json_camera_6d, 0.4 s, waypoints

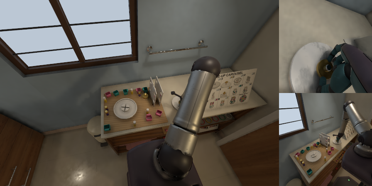R 366 89 992, -2 61 79, 58 -64 51, 26, tips 16 18 107, 17 74 107, 6 45 62, -10 42 56, -22 42 51. Base. Head -11 52. Camera 853, 0 -61 -79
{"arm": {"position": [0.366, 0.089, 0.992], "rotation": [-0.814, -0.466, 0.347, 0.581, -0.636, 0.508], "gripper": 0.026, "thumb": [0.016, 0.018, 0.107], "index": [0.017, 0.074, 0.107], "middle": [0.006, 0.045, 0.062], "ring": [-0.010, 0.042, 0.056], "little": [-0.022, 0.042, 0.051]}, "base": [0.000, 0.000, 0.000], "head": [-0.199, 0.908]}

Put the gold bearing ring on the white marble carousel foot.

{"arm": {"position": [0.366, 0.087, 0.989], "rotation": [-0.814, -0.461, 0.354, 0.581, -0.642, 0.500], "gripper": 0.033, "thumb": [0.015, 0.013, 0.110], "index": [0.016, 0.079, 0.109], "middle": [0.006, 0.045, 0.063], "ring": [-0.010, 0.041, 0.056], "little": [-0.022, 0.042, 0.050]}, "base": [0.000, 0.000, 0.001], "head": [-0.196, 0.908]}
